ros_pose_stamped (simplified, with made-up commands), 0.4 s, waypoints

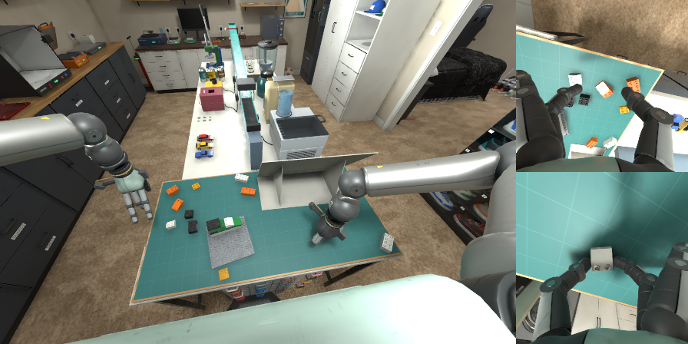R 333 -287 30, 0 0 -100, 48 -88 0, 30, tips 0 -25 145, 23 100 132, 0 23 146, -23 102 129. L 544 351 141, 0 0 -100, 99 17 0, 60, tips 0 39 145, 23 -101 131, 0 -38 146, -23 -101 130. Base. Camera 132 -12 696, 64 -10 -76, -15 -99 0
right_pose: {position: {x: 0.3329, y: -0.2875, z: 0.0302}, orientation: {x: 0.969, y: 0.248, z: -0.002, w: 0.001}}
right_gripper: {position: 0.0305}
right_thumb: {thumb_x: 0.0000, thumb_y: -0.0249, thumb_z: 0.1450}
right_index: {index_x: 0.0230, index_y: 0.1000, index_z: 0.1315}
right_middle: {middle_x: 0.0000, middle_y: 0.0233, middle_z: 0.1464}
right_ring: {ring_x: -0.0230, ring_y: 0.1023, ring_z: 0.1294}
left_pose: {position: {x: 0.5442, y: 0.3505, z: 0.1409}, orientation: {x: 0.645, y: 0.764, z: 0.000, w: 0.002}}
left_gripper: {position: 0.0596}
left_thumb: {thumb_x: 0.0000, thumb_y: 0.0395, thumb_z: 0.1449}
left_index: {index_x: 0.0230, index_y: -0.1007, index_z: 0.1309}
left_middle: {middle_x: 0.0000, middle_y: -0.0378, middle_z: 0.1465}
left_ring: {ring_x: -0.0230, ring_y: -0.1012, ring_z: 0.1305}
base: {forward: 0.0000, left: 0.0000, turn_left: 0.000}

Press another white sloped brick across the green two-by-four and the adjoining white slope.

right_pose: {position: {x: 0.3352, y: -0.2781, z: 0.0465}, orientation: {x: 0.975, y: 0.223, z: -0.002, w: 0.001}}
right_gripper: {position: 0.0108}
right_thumb: {thumb_x: 0.0000, thumb_y: -0.0014, thumb_z: 0.1362}
right_index: {index_x: 0.0230, index_y: 0.0980, index_z: 0.1325}
right_middle: {middle_x: 0.0000, middle_y: -0.0109, middle_z: 0.1308}
right_ring: {ring_x: -0.0230, ring_y: 0.0963, ring_z: 0.1344}
left_pose: {position: {x: 0.5441, y: 0.3505, z: 0.1409}, orientation: {x: 0.645, y: 0.764, z: 0.000, w: 0.002}}
left_gripper: {position: 0.0602}
left_thumb: {thumb_x: 0.0000, thumb_y: 0.0396, thumb_z: 0.1452}
left_index: {index_x: 0.0230, index_y: -0.1038, index_z: 0.1288}
left_middle: {middle_x: 0.0000, middle_y: -0.0386, middle_z: 0.1464}
left_ring: {ring_x: -0.0230, ring_y: -0.1027, ring_z: 0.1295}
base: {forward: -0.0001, left: 0.0001, turn_left: 0.000}
